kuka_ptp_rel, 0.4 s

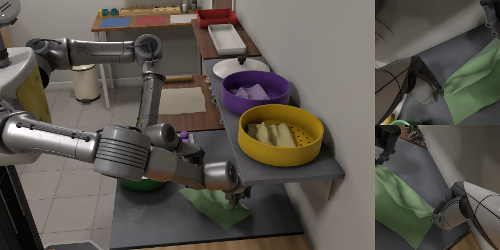R joints 88 50 -119 91 73 -8 30, 733 -179 69, 2 3 -100, 69 72 4, 0, tips 17 43 133, 18 59 134, 7 48 68, -11 47 60. L joints 90 23 -109 105 52 -84 142, 615 -11 67, 3 2 -100, -87 -49 -4, 0, tips 17 -43 133, 18 -58 134, 7 -49 67, -11 -46 60. Torso joints 740. Base. Camera 524 -1027 919, 6 84 -54, 100 -9 -3

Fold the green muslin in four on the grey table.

R: PTP_REL {A1 -0.38, A2 -1.18, A3 0.97, A4 -0.96, A5 15.54, A6 -4.94, A7 -16.64}
L: PTP_REL {A1 -2.04, A2 -1.70, A3 1.35, A4 -2.91, A5 2.13, A6 3.42, A7 -2.14}
SET_torso({t1 -0.8})
